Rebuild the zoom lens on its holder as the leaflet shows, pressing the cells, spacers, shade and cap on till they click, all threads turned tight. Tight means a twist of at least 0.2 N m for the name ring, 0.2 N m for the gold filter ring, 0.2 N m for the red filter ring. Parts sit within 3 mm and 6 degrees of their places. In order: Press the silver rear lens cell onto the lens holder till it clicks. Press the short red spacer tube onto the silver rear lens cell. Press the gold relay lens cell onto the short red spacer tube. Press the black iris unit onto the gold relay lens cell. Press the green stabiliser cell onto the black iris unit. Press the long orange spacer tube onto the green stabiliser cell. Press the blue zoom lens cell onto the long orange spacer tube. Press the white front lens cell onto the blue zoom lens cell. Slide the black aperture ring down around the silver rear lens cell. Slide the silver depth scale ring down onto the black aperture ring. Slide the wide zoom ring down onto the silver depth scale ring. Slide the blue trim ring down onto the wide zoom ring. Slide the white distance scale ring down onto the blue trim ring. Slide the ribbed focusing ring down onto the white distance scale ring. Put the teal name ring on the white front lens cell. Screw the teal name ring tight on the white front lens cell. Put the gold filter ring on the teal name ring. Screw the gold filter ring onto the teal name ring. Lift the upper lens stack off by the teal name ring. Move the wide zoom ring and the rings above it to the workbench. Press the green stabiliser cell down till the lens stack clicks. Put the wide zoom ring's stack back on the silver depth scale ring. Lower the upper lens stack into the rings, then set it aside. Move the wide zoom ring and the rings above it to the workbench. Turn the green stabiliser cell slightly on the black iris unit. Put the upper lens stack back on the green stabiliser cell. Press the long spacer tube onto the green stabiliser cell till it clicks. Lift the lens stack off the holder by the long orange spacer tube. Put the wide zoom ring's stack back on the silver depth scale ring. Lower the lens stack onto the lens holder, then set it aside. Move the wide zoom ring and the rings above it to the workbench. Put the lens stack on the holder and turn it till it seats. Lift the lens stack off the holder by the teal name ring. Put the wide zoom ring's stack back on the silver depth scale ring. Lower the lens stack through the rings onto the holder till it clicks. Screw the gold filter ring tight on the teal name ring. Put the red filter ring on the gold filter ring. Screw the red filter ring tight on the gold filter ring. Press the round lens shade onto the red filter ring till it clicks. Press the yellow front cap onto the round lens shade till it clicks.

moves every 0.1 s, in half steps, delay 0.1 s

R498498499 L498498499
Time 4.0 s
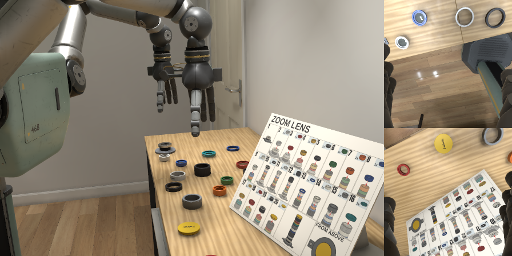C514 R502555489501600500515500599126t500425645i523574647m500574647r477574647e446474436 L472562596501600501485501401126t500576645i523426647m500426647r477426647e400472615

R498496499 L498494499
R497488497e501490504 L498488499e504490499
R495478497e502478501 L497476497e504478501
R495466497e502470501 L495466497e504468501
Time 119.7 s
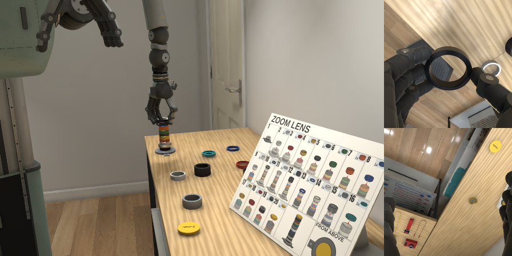C514 R444502451500600500577500564126t500425645i523574647m500574647r477574647e367422448 L467581623500600500581501441052t500535645i523472646m500466647r477475646e457434622

L477460610500500500500
L476476606
L477490602
L481502585
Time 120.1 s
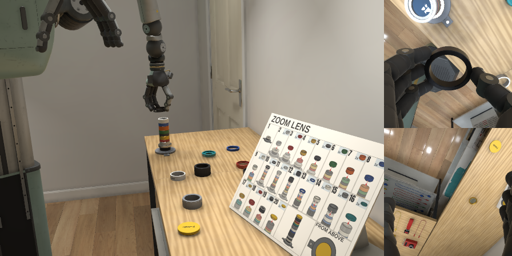C514 R444503451501600500577500564126t500425645i523574647m500574647r477574647e367422448 L462574647500600500581500441052t500535645i523472646m500466647r477475646e451429623

L486508561
L491506533
L496500511
hold
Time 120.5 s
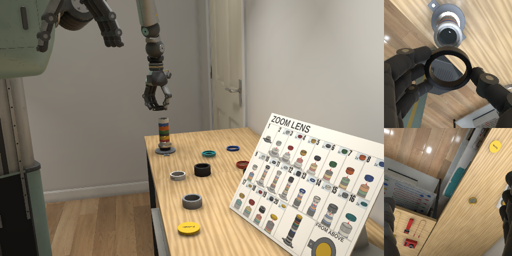C514 R444502451501600500577500564126t500425645i523574647m500574647r477574647e367422448 L460576658500600500581500441052t500535645i523472646m500466647r477475646e451433626

L496498499
hold
hold
hold
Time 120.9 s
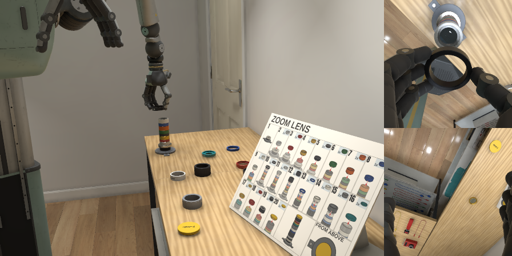C514 R444503451501600500577500564126t500425645i523574647m500574647r477574647e367422448 L460576658500600500581501441052t500535645i523472646m500466647r477475646e451433626

L498500500
hold
hold
L496498501
hold
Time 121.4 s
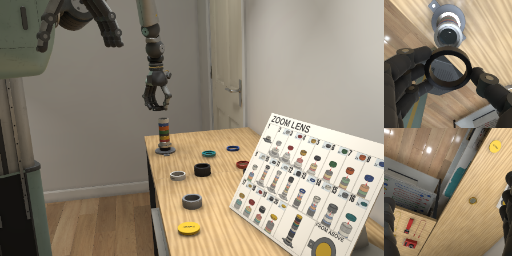C514 R444503451501600500577500564126t500425645i523574647m500574647r477574647e367422448 L460576658500600500581501441052t500535645i523472646m500466647r477475646e451433626

L499502506
L508508517503500503500
L512516524503500505500
L511524522
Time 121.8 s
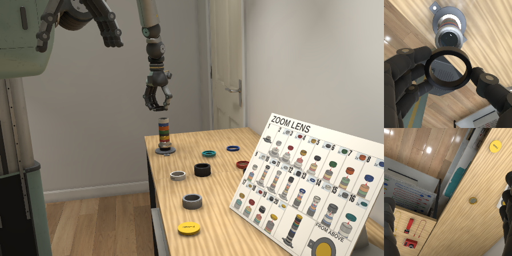C514 R444502451501600500577500564126t500425645i523574647m500574647r477574647e367422448 L461577660499600501581502441052t500535645i523472646m500466647r477475646e452435627

L508528517
L505526511
L499522506
L496518501
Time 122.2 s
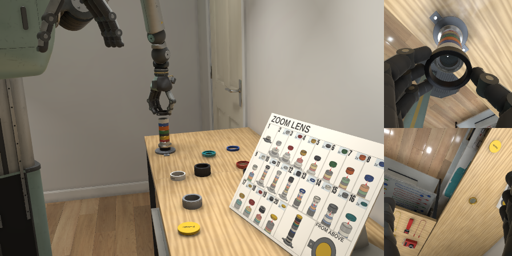C514 R444503451500600500577500564126t500425645i523574647m500574647r477574647e367422448 L464582663497600502581503441052t500535645i523472646m500466647r477475646e455441629

L496514499
L498512499
L498510500
L496510501
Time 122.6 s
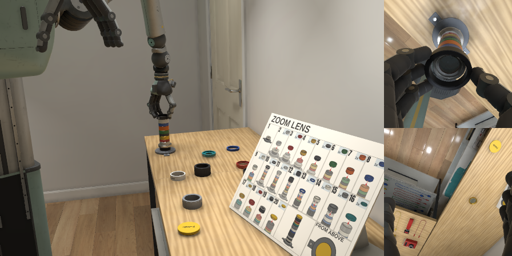C514 R444502451501600500577500564126t500425645i523574647m500574647r477574647e367422448 L464587664497600502581503441052t500535645i523472646m500466647r477475646e457445630

L496508501e497510507
hold
Lt500490499i500505499m500511498r500503499
L498498500
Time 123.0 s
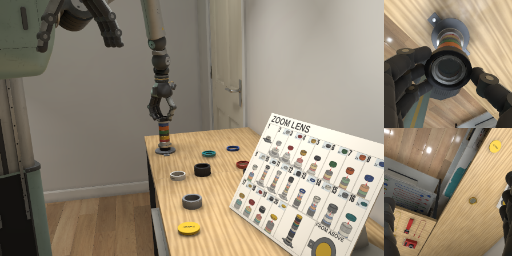C514 R444503451500600500577500564126t500425645i523574647m500574647r477574647e367422448 L464589664497600502581503441052t500535645i523472647m500466647r477475646e456446631

hold
hold
L498512500
L496524501
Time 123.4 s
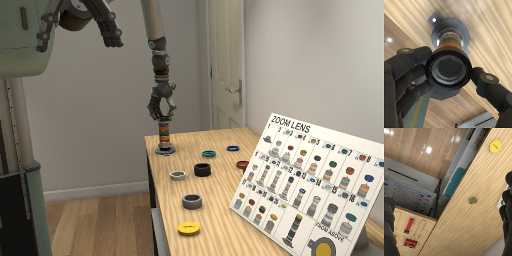C514 R444502451501600500577500564126t500425645i523574647m500574647r477574647e367422448 L464589664497600502581503441052t500536645i523473646m500466647r477475646e456446631

L498534500
L496540501
L498546500
L498546500
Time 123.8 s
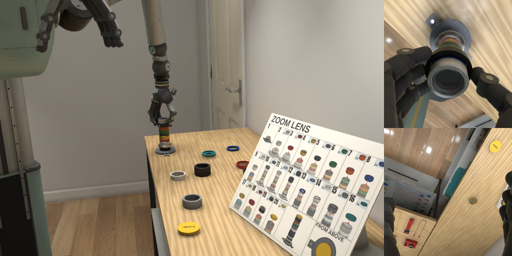C514 R444502451501600500577500564126t500425645i523574647m500574647r477574647e367422448 L464596664497600502581503441052t500536645i523473646m500466647r477475646e459453632

L498544500
L498542500
L499536502
L499528502t500492499i500503499m500508499r500501500e524536488
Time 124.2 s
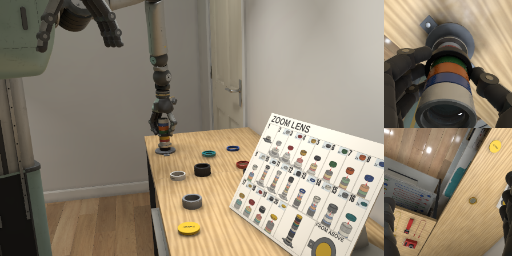C514 R444503451501600500577500564126t500425645i523574647m500574647r477574647e367422448 L464606663497600502581503441052t500536645i523473646m500466647r477475646e463463633

L497516503t500497500i500501500m500503500
Lt500501500i500499500m500499500r500499500
hold
Lt500501500i500499500m500499500r500499500
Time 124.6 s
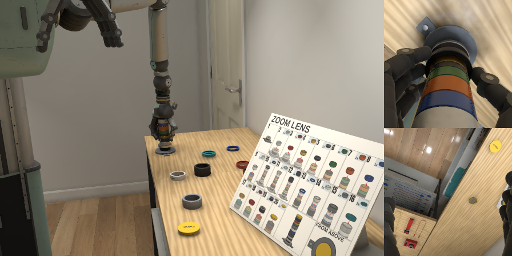C514 R444503451501600500577500564126t500425645i523574647m500574647r477574647e367422448 L464611663497600502581503441054t500537645i523472647m500465647r477475646e466468631

L498498500t500501500i500499500m500499500r500499500
Lt500503500i500496500m500497500r500497500
Lt500505500i500493500m500496500r500492500
Li500491500r500488501
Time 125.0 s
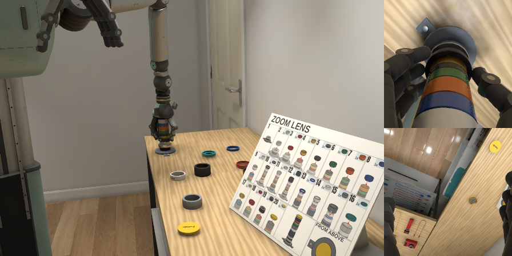C514 R444502451501600500577500564126t500425645i523574647m500574647r477574647e367422448 L464611664498600502581503441057t500539645i523471647m500464647r477473646e466468631

Lt500502500m500499500r500491501
L496492501
L496464501t500503500i500494500m500497500r500495500
L496432499500500498500t500505500i500493500m500495500r500493500
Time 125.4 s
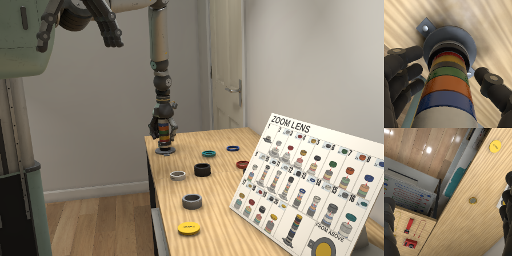C514 R444503451501600500577500564126t500425645i523574647m500574647r477574647e367422448 L464610664497600502581503441063t500542645i523463647m500461647r477463647e466467631

L498406499497500497500t500504500r500494500
L503392493497500497500
L526398479497498497500
L554418460498496499500
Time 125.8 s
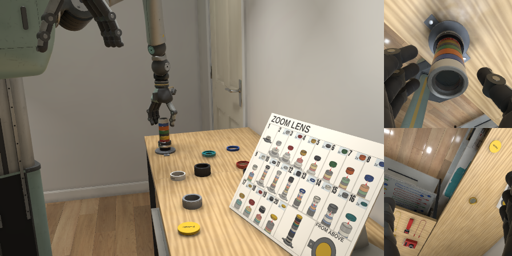C514 R444502451500600500577500564126t500425645i523574647m500574647r477574647e367422448 L464591663499600501581501441071t500545645i523457647m500457647r477457647e460449630

L574460448498496500500
L589496440498494500500e512498489
L590528439498494500500
L587544440500494500500
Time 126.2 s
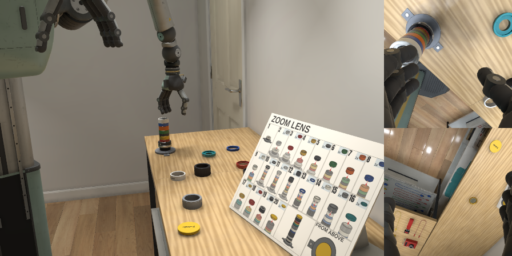C514 R444503450501600500577500564126t500425645i523574647m500574647r477574647e367422448 L479581652500600500583500444071t500546645i523456647m500457647r477456647e459439625

L579552444500494500500
L579556444500494498500
L579558442501496498500
L579558442502496500500
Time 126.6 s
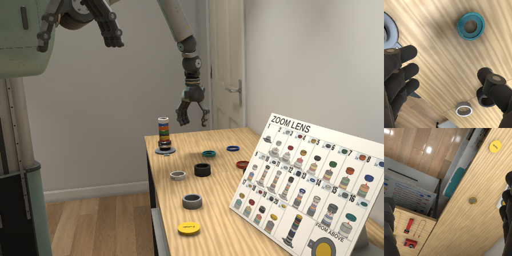C514 R444502451500600500577500564126t500425645i523574647m500574647r477574647e367422448 L499593640500600499585500448071t500546645i523456647m500457647r477456647e467451625

L575556445500496500500
L568552451500496498500
L556542460501496498500
L540530470
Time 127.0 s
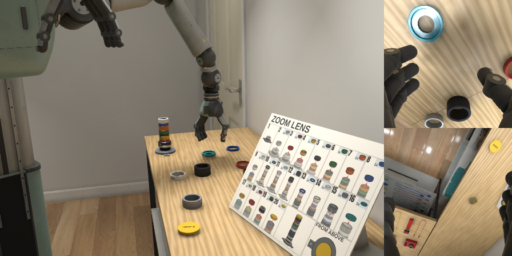C514 R444503451501600500577500564126t500425645i523574647m500574647r477574647e367422448 L516605627500600499587500451071t500546645i523456647m500457647r477456647e474467623

L519514483500498500500
hold
hold
hold
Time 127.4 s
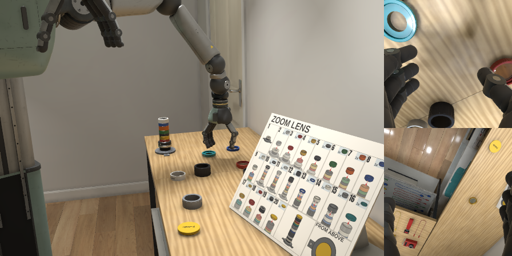C514 R444503451501600500577500564126t500425645i523574647m500574647r477574647e367422448 L522610623499600500588500452071t500546645i523456647m500457647r477456647e476475622

hold
hold
L498496500
hold
